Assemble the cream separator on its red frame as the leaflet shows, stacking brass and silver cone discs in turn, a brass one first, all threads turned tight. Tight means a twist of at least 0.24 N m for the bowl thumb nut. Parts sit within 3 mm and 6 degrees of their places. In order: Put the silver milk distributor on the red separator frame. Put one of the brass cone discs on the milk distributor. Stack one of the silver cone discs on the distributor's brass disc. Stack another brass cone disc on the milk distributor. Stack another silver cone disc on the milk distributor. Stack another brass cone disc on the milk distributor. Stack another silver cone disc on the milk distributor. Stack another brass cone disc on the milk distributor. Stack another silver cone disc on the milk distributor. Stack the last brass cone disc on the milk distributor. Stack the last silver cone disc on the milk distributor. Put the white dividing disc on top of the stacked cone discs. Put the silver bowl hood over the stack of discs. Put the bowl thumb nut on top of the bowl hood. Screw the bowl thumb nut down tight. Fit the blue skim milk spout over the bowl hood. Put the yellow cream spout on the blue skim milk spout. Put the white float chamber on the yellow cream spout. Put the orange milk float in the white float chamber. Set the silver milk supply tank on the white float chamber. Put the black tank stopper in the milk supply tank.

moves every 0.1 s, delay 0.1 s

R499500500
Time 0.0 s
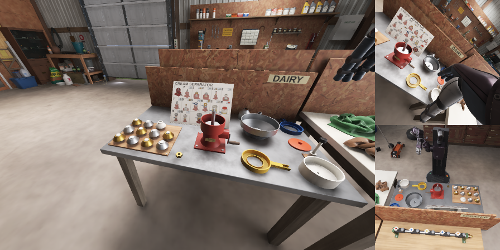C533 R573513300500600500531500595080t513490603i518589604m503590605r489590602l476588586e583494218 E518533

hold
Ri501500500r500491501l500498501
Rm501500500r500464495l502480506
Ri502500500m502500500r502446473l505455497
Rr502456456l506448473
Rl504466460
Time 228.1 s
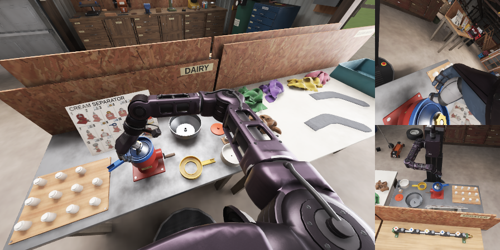C550 R454608301502600504425504434015t513526605i520553605m505553605r492534555l483533550e533566322 E482550

R543525504499503500500
R544530503499503500500
R542533503499503500500
R539536503499504500500e541513486
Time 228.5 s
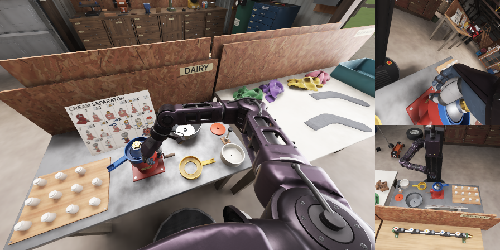C550 R474622303501600502422502438015t513526605i520553605m505553605r492534555l483533550e556574318 E482550

R536539503499504500500e537512485
R532542503500503500500
R528545502500503500500
R521547501499503500500
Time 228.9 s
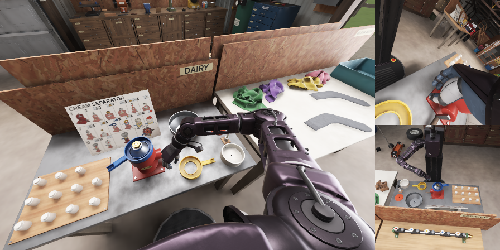C550 R489640305501600501419501442015t513526605i520553605m505553605r492534555l483533550e569580312 E482550

R514545501499503501500
R507536501
R503525500501502500500
R500512499
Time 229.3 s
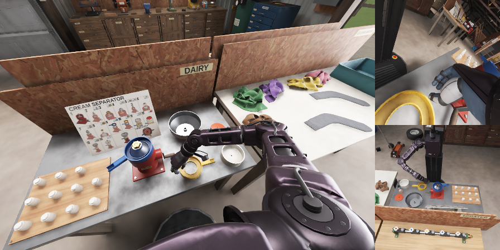C550 R493655305500600500417500445015t513526605i520553605m505553605r492534555l483533550e570587307 E482550

hold
R500500499
hold
R499501499
R499507499499500500500
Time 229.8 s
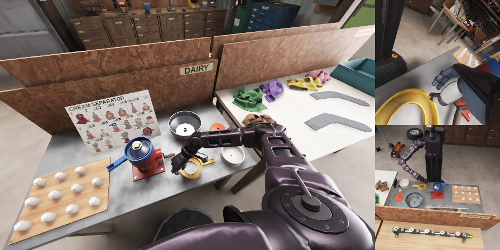C550 R493657305500600501416500445015t513526605i520553605m505553605r492534555l483533550e571588307 E482550

R500513500
R500515500
R500516499
R499513499
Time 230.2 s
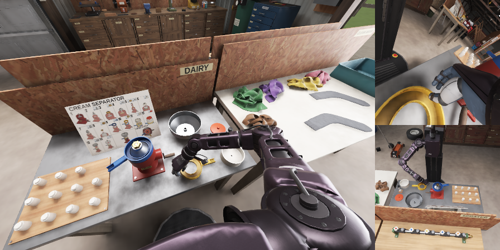C550 R493662305500600499417500445015t513526605i520553605m505553605r492534555l483533550e569590306 E482550

R499509499
Re498499501
R500501500
hold
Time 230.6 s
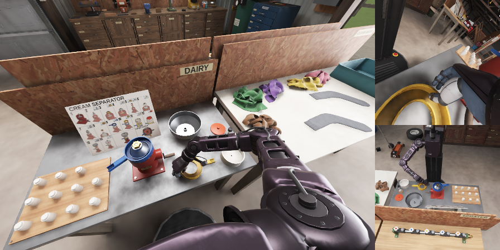C550 R493666305500600500417500445015t513526605i520553605m505553605r492534555l483533550e568592306 E482550

R499500499t500505500i500496500m500495500
hold
Rt500505500i500496500m500495500
Rt500505500i500496500m500495500
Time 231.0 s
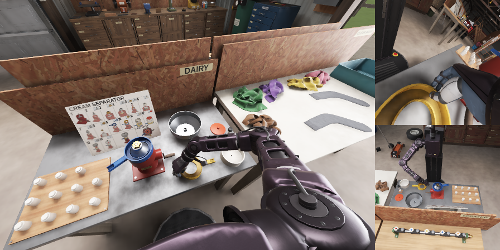C550 R493666305500600500416500445007t513529605i520550605m505549605r492534555l483533550e568592306 E482550

Rt500505500i500496500m500495500
Rt500504500i500495500m500495500
Rt500499500i500495500
Rt500503499i500498500m500499499
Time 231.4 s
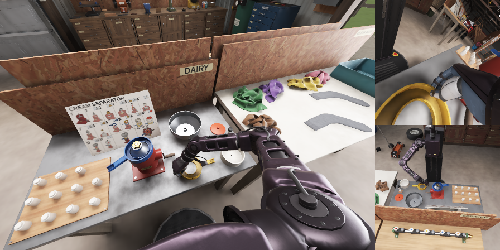C550 R493666305500600500417500445000t513532605i520546606m506545606r492534555l483533550e568592306 E482550

Rt502518493i498494497m499493496r499500499l500500499
Rt504533483i496488494m498487492r499500497l500500498
Rt506539474i495483490m498482488
R499498499t506537476i496482490l500500498
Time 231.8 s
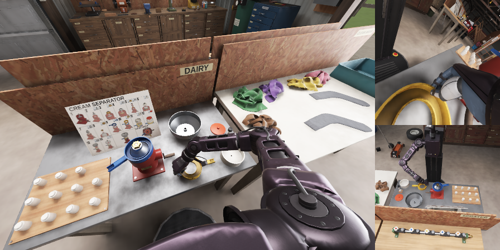C550 R493666305500600500416500445000t513535604i519545605m506544605r491534554l482533549e568592306 E482550

R499492499i496481490m497481488r500500498l501500498
R500484500t505536476r500500498
R499477499500503500500i496482490r500500498l500500498
R498471498500506500500
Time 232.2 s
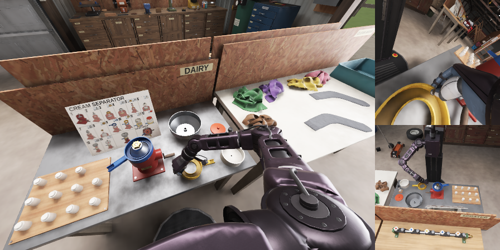C550 R493661305500600500416500446000t513535604i520544605m505543605r491534551l483533547e569590307 E482550

R495462496500510499500r500500498l500500498
R491454494500514499500
R486452492500516500500
R481452490500516500500m498482488r500501498l500501499
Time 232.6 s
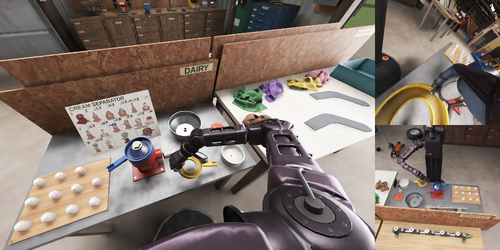C550 R490644303500600500408500460000t513534604i519544605m505543605r492534549l482533545e573584308 E482550

R475455488499516500500
R471457487499516500500
R467460489500516499500
R464464491500516499500i497483491r500501499l500501499
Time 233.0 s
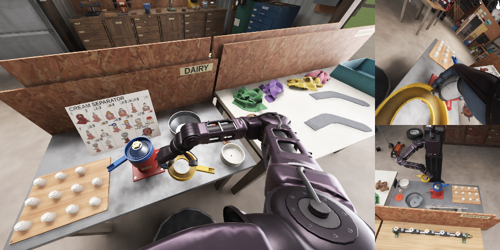C550 R478623298500600500401500486000t513534604i519544605m505543605r492535548l482534544e566580313 E482550

R460466494500517500500e456494517
R458469497500517500500
R456472503500516500500e450484514
R455476510500516500500e453471513
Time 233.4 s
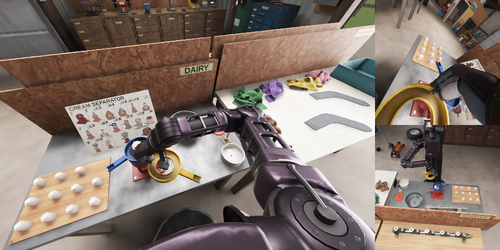C550 R463611297500600500400500507000t513534604i519544605m505543605r492535547l481535543e551578318 E482550

R456480518500516500500e457465510
R459484525500516500500e464467506
R463489533500516500500e469475502
R468493539500516500500
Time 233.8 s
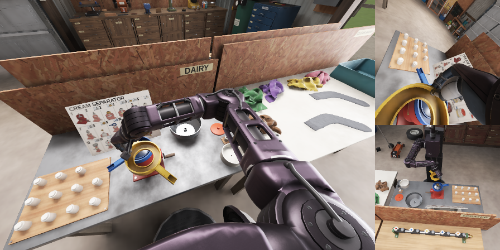C550 R443603308500600499406500534000t513534604i519544605m505543605r492535547l481535543e529563322 E482550

R474498542500516500500
R479501543501515500500t504537475r500501500
R486505536501513500500
R492507526500509500500
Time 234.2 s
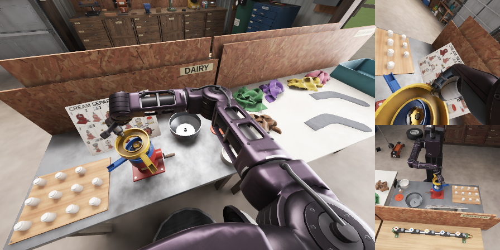C550 R434603324500600500414501551000t513534604i519544605m505543605r492536547l481535543e522562321 E482550

R497505514500505500500
hold
hold
hold
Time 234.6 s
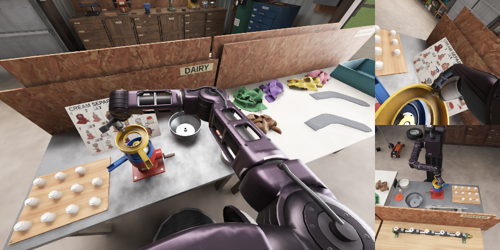C550 R433604329500600499418501557000t513534604i519544605m505543605r492536547l481535543e520563320 E482550

hold
R500500499
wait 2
R500503498498501496500
R500508498496501493500
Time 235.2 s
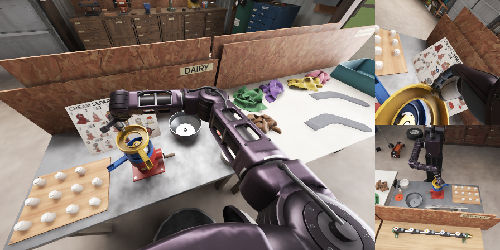C550 R433604329500600499418500557000t513534604i519544605m505543605r492536547l481535543e520563320 E482550

R500511498496501492500
R500513498496501493500
R500518498
R500522499499500498500
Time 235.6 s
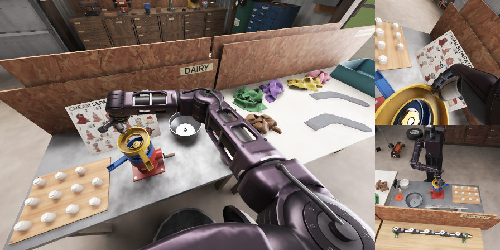C550 R433609329510599494419512558000t513534604i519544605m505543605r492536547l481535543e516563319 E482550

R500520499500500499500
R500514498t503537476i497484492e499504499
R500506498
R500501499
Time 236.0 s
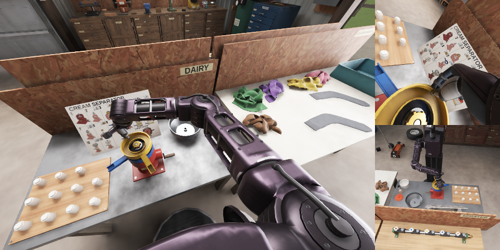C550 R434618329512599493420514558000t513534604i519544605m505543605r492536547l481535543e515567318 E482550

hold
hold
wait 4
R499501498500499500500
R499502498
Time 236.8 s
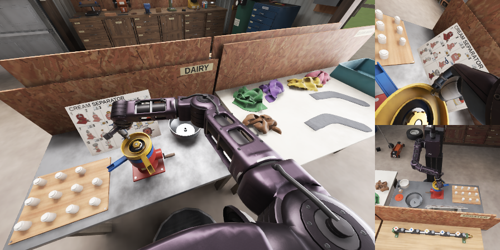C550 R434618329512599493420514558000t512534604i518544605m505543605r492536547l481535543e515567318 E482550

R500503498500499500500
R500503499
R500503499
R500503499
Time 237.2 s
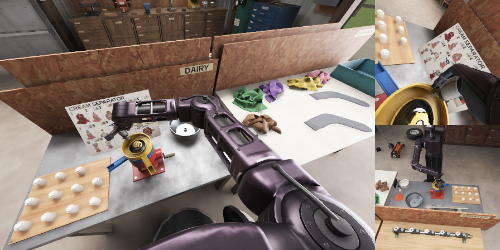C550 R433619329511599493419513557000t512534604i518544605m505543605r492536547l481535543e515568318 E482550

R500503499
hold
hold
R500501498t501529484i498487494m498486491
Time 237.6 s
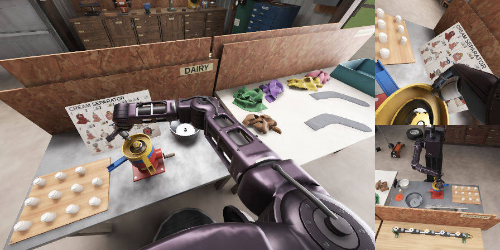C550 R433621329511599493419513557000t512534604i518544605m505543605r492536547l481535543e515569318 E482550

Rt500511496i500495498m499495497
Rt500499500i501501500m500501500
R500500499500500500500t501497500i502503500m500503500
Rt500495500i500505500m500505500
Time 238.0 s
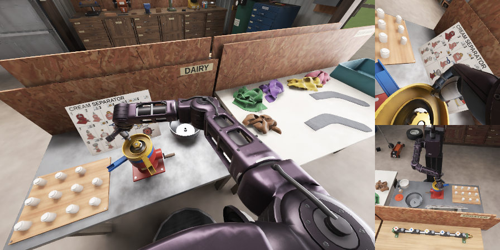C550 R433621329511599493419513557000t512533605i518546605m505544605r492536547l481535543e515569318 E482550

Rt500493499i501509500m500509500r500498502l501498502
Rt500494500i502507501r500499503l500499502
Rt500497500i502503500m500504500r500498506l500498505
Rl500499503
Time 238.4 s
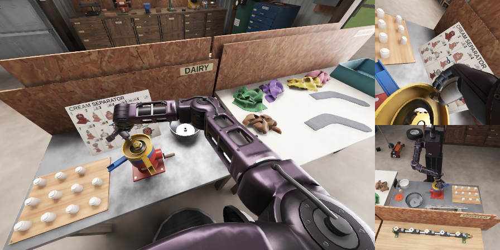C550 R434621329511599493419513557014t512526604i519554605m505553605r492535549l482534545e515569318 E482550

Rr500500502
Rr500500502l501500501
Rl501500501
hold
R499498499r500500502l500500501
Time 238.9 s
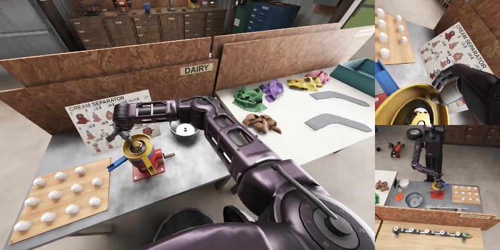C550 R434621329511599493419513557014t512526604i520553605m505553605r492534554l482533548e515569318 E482550

R499490499l500500502
R501482499
R508479499
R517481500500500501500t500497500i500503500m500503500
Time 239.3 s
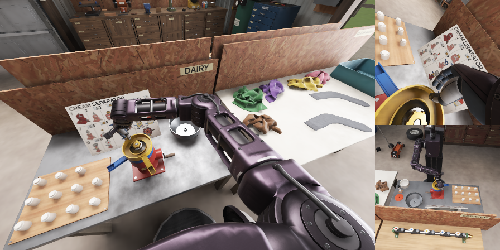C550 R435615329511599493419513557014t512526604i520553605m505553605r492534556l482533550e517566319 E482550

R531486502500501501500
R544491503501501501500
R552495504501501501500e552495507
R555499504500501501500
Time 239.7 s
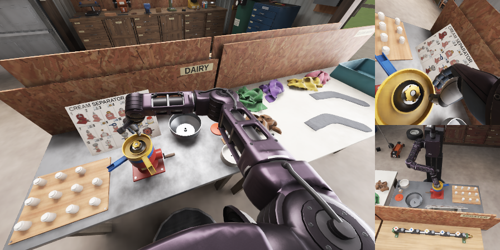C550 R449611330509599494419511558020t512523604i520556605m505556605r492534556l482533550e529565322 E482550

R554503503500501501500
R553505503501501501500
R554506504501502500500
R554508504500502500500
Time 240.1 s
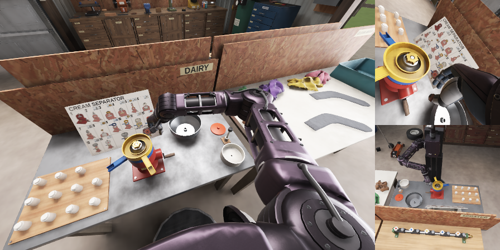C550 R475612333507600496420508560020t512523604i520556605m505556605r492534556l482533550e558565320 E482550

R553509504500501501500e552498481
R552510503501501501500
R552511503
R552512504500501500500
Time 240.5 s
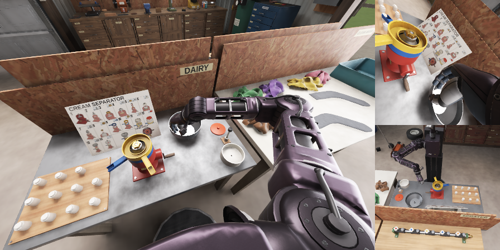C550 R497617335505600497421506561020t512523604i520556605m505556605r492534556l482533550e580565311 E482550

R552514504500502501500
R551515504501502501500
R551516504501501501500
R550518504501501501500
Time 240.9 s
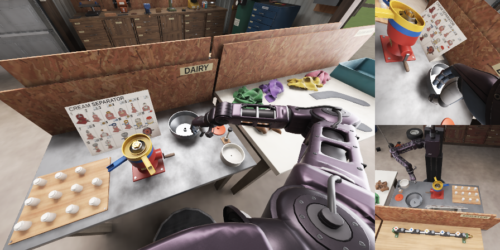C550 R517622337504600497422504563020t512523604i520556605m505556605r492534556l482533550e593564300 E482550

R549521503501502501500
R548523503
R546526503501501501500
R543530504501502501500
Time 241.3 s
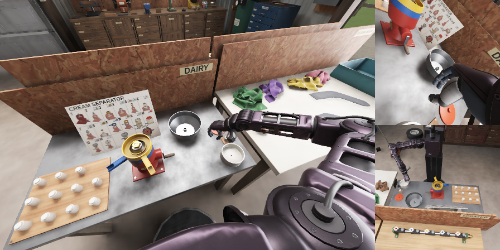C550 R538632338502600498423502564020t512523604i520556605m505556605r492534556l482533550e603562288 E482550

R537535503501502501500
R529537502
R517531502501501500500
R507522501
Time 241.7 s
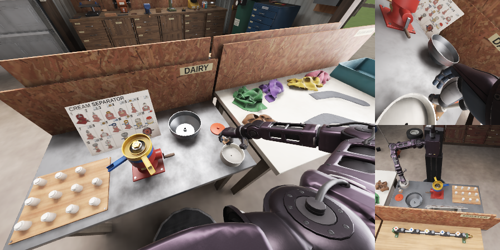C550 R553647340500600499425500566020t512523604i520556605m505556605r492534556l482533550e605563284 E482550

R502512499e496502506
Re498500503
R498499500
hold
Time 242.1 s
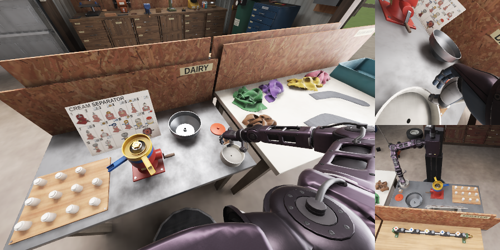C550 R554651340500600500425500566020t512523604i520556605m505556605r492534556l482533550e604565286 E482550

R498501500
R498507501
R497514502
R498517502
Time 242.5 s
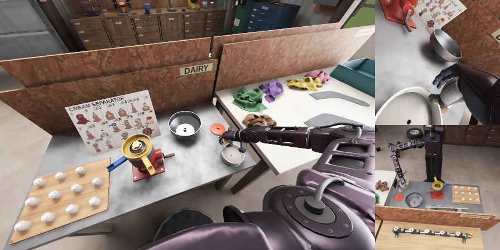C550 R554655341500600500425500566020t512523604i520556605m505556605r492534556l482533550e602567288 E482550

R498517500
R499514499
R499510499501500500500
hold
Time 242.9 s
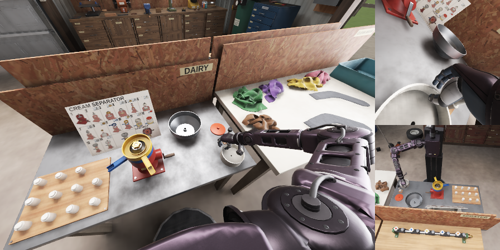C550 R554660341500600500425500566020t512523604i520556605m505556605r492534556l482533550e601570289 E482550

R499501499
hold
Rt500506500i500497500m500496500
hold
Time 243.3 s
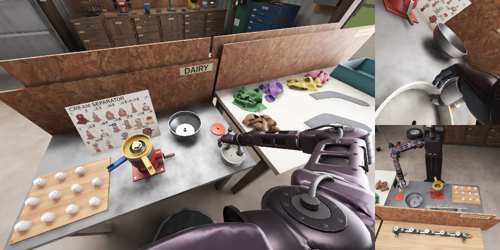C550 R554661341500600500425500566019t512524604i520555605m505555605r492534556l482533550e600570289 E482550

Ri500497500m500496500
Rt500505500i500497500m500496500
Rt500504500i500497500m500496500
Rt500504500i500497500m500496500
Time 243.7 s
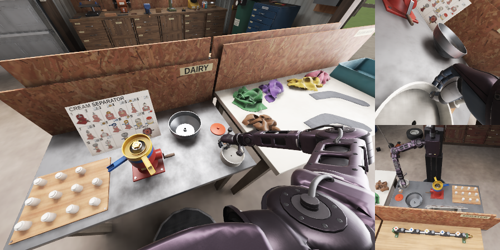C550 R554661341500600500425500566009t512530605i520552605m505550605r492534556l482533550e600570289 E482550

Rt500505500i500496500m500496500
Rt500505500m500496500
Rt500500499i500496500m500495500
Rt500499499i500496500m501500500
